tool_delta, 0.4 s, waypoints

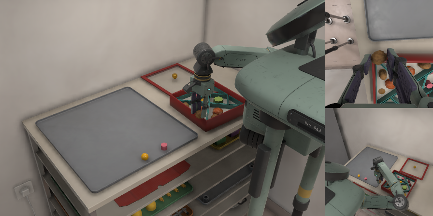R 143 761 1119, -1 100 0, -57 0 82, 34. Base. Camera 868, 0 55 83, 100 1 0

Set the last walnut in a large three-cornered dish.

R398508480501499428495 B500500500
